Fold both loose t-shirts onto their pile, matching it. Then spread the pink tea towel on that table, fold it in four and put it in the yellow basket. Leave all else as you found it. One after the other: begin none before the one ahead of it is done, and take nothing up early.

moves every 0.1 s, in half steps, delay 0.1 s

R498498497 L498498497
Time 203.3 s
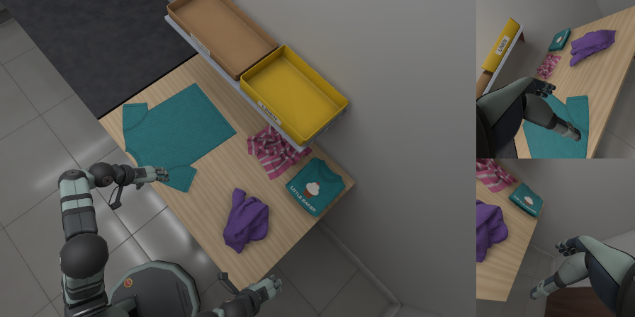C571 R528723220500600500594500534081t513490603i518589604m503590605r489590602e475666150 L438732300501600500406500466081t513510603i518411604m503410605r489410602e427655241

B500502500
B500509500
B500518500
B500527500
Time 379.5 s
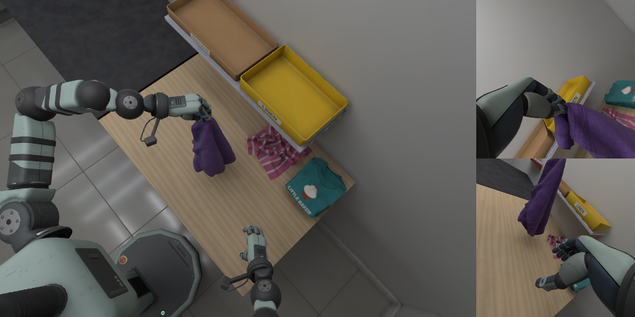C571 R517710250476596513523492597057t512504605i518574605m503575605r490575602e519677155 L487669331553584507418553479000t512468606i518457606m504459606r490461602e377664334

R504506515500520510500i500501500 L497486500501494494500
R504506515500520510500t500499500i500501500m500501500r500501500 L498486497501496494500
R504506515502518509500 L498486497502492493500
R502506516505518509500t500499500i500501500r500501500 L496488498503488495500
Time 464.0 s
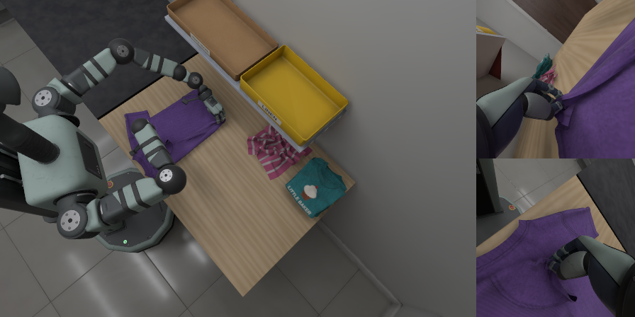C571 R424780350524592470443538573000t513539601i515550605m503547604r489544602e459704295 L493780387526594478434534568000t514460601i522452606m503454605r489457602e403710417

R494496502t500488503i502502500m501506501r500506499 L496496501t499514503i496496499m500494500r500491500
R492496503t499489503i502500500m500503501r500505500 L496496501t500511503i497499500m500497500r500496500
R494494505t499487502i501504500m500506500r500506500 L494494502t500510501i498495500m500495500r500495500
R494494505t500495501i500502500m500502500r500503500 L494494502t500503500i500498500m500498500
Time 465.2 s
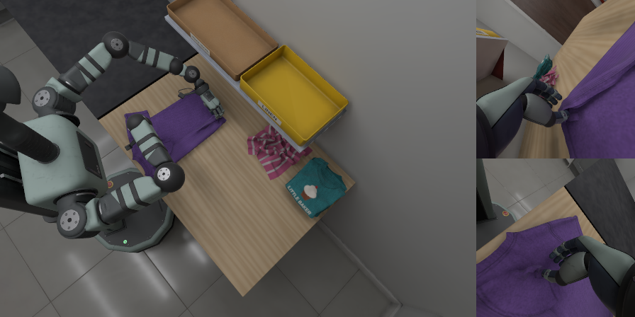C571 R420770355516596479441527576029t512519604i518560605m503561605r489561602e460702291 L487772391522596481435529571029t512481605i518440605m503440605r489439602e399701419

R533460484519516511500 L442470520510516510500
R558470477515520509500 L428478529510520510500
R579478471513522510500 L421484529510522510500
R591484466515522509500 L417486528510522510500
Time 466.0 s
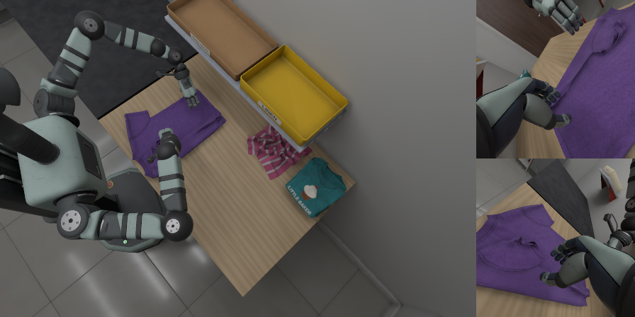C571 R451760346500600500466500594035t512516604i518563605m503564605r489564602e466708258 L456764400505599491457510590036t512485604i518436605m503437605r489436602e383684423

R579506506503522500500 L441492493505522503500
R580510511502522499500 L443492489505520503500
R579510516502522499500 L448492485507520502500
R577510523503522500500 L452492482504522502500
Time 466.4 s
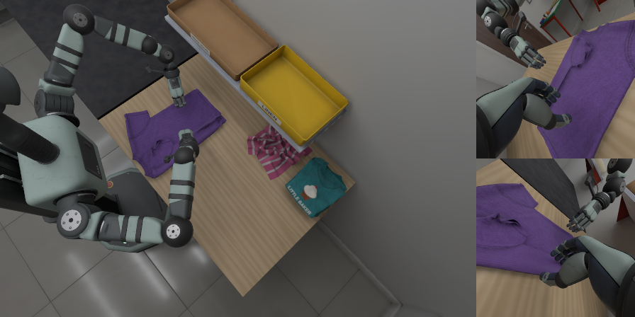C571 R468762349499600501482499598035t512516604i518563605m503564605r489564602e466709259 L444763399502600495472506596036t512485604i518436605m503437605r489436602e378678421

R574512528503522500500 L457494478504520502500
R567514533502520499500e504514540 L462498474504518502500
R564512539502516496500 L466500473501518502500
R562514540501514494500 L469498474500516500500
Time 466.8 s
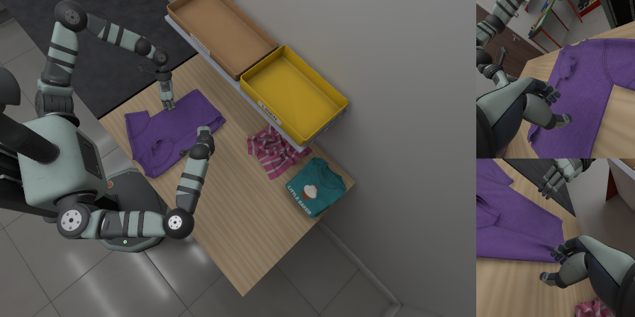C571 R484765356500600503496497600035t512516604i518563605m503564605r489564602e466710267 L436762394500600496486504599036t512485604i518436605m503437605r489436602e377673418

R555516538501514494500 L471498477500512500500
R549514535501512494500 L474498477500510500500
R538512529500510497500 L479498481500510500500
R527508522500506497500 L487498487500508500500
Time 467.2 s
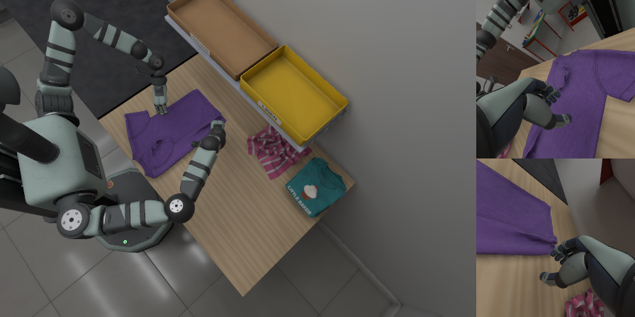C571 R494768364503600503504497600035t512516604i518563605m503564605r489564602e465711278 L431762390500600496493504600036t512485604i518436605m503437605r489436602e376671417

R513504510 L494498492
hold
L498498497
R498498497500502500500
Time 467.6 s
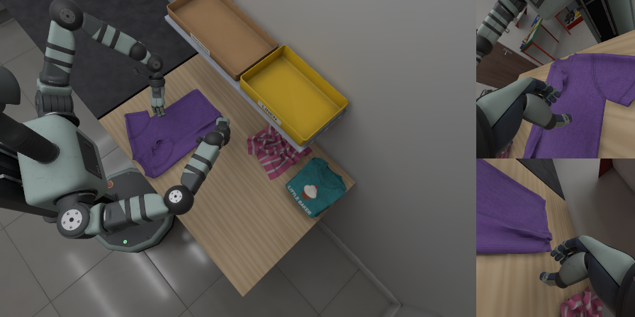C571 R497769366504600503506497600035t512516604i518563605m503564605r489564602e465711281 L430762388500600496496504600036t512485604i518436605m503437605r489436602e376670417

hold
hold
B500500501
B500497507
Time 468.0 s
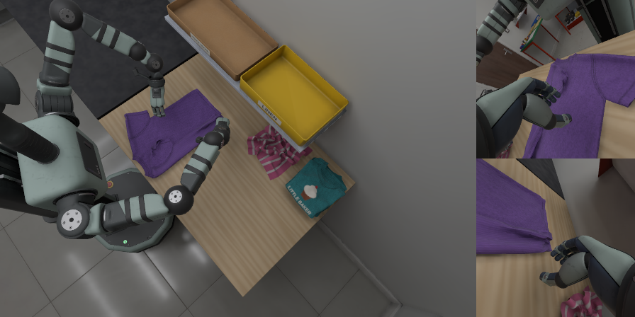C571 R497769366503600502507497600035t512516604i518563605m503564605r489564602e465711281 L430762389500600496496504600036t512485604i518436605m503437605r489436602e376670417

B501491518
B501485531
B501479543
B502475552
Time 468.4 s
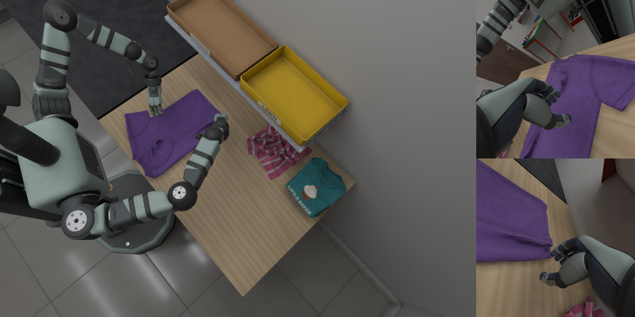C571 R493769374503600503496497600035t512516604i518563605m503564605r489564602e469711285 L424762390501600496485504599036t512485604i518436605m503437605r489436602e369670413

B503470562
B504468568
B504466573
B504464575
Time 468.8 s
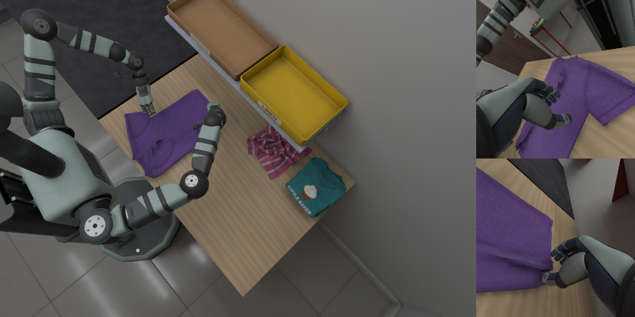C571 R485769387503600503478497598035t512516604i518563605m503564605r489564602e479711297 L414762390501600496467504594036t512485604i518436605m503437605r489436602e355670401

B504464575
B504465574
B503468568
B503471562
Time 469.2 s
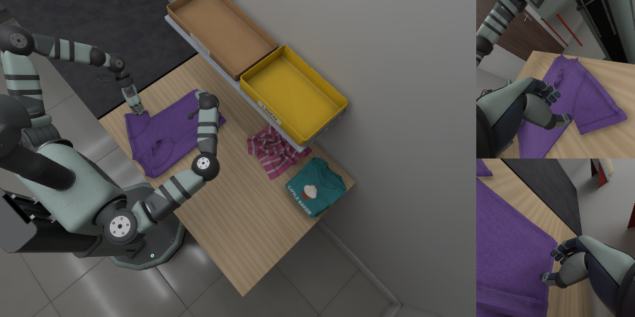C571 R471769402502600504455497589035t512516604i518563605m503564605r489564602e486711311 L402762387502600497445504584036t512485604i518436605m503437605r489436602e342671386

B502475553
B502480543
B501485532
B501491519
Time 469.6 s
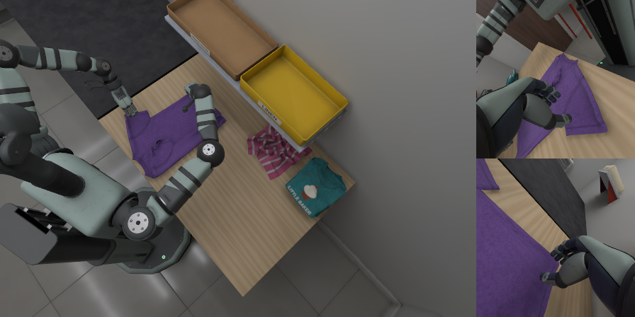C571 R463769407501600504445497584035t512516604i518563605m503564605r489564602e489711320 L396762385502600497436504577036t512485604i518436605m503437605r489436602e336670375

hold
hold
R501506514500498500500 L497516502 B500500500
R504512528 L496534508
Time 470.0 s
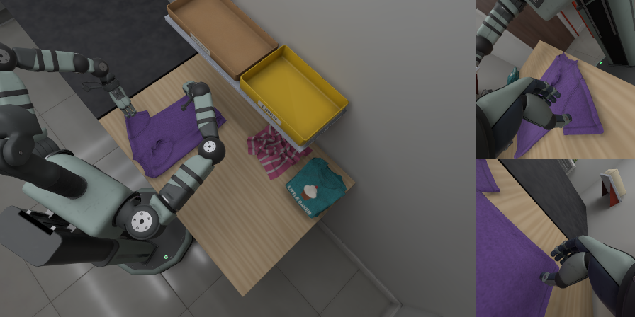C571 R463770410501600504444497583035t512516604i518563605m503564605r489564602e488711322 L395765385502600497435504576036t512485604i518436605m503437605r489436602e336671375

R506518531500496500500 L497542510
R507522525 L498542507
R506524521503496500500 L497542505
R504528518 L496540501
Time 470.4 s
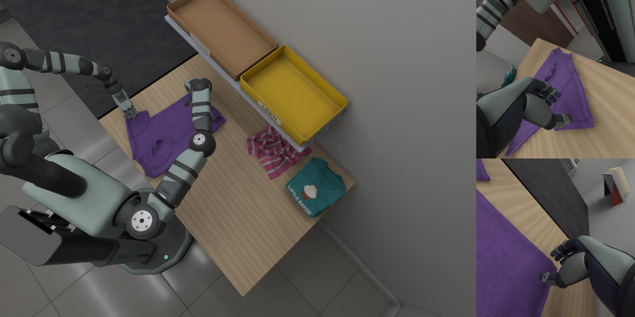C571 R464775416501600505442497581035t512516604i518563605m503564605r489564602e480713328 L395773387502600497435504576036t512485604i518436605m503437605r489436602e339676379

R503532513 L497540500
R502532509 L497538500
R502522503 L499524498
hold
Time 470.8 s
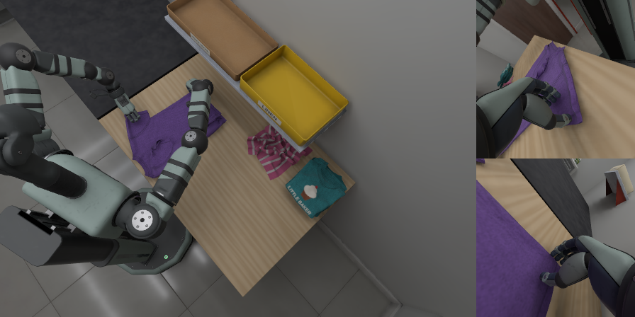C571 R465781419501600505441497581035t512516604i518563605m503564605r489564602e474718331 L394781388502600497435504576036t512485604i518436605m503437605r489436602e342681382

hold
hold
hold
hold
R498500494
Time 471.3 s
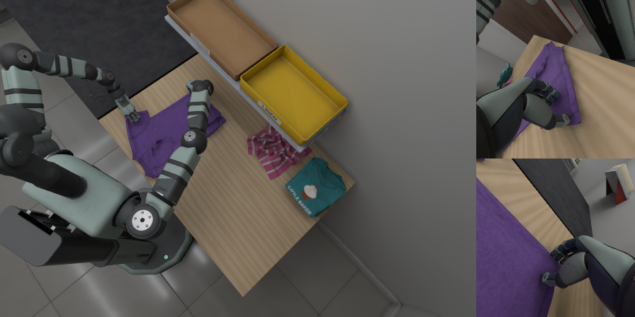C571 R465781419501600505441497581035t512516604i518563605m503564605r489564602e474718331 L394781388502600497435504576036t512485604i518436605m503437605r489436602e342681382

hold
hold
hold
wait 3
R501502494 L500500497
